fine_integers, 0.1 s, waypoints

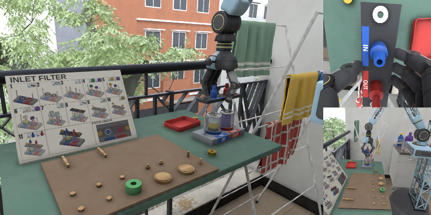R 634 24 180, 0 0 -100, 99 14 0, 52, tips 0 -38 175, 30 37 178, 0 37 178, -30 37 178. Base. Camera -64 698 386, 83 -48 -27, -50 -87 2
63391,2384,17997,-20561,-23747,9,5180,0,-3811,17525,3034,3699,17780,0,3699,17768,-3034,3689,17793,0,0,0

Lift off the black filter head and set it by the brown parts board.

63507,4515,18432,-20563,-23714,79,3749,0,-970,16554,3034,2011,17385,0,2109,17379,-3034,1995,17397,-20,1,-1
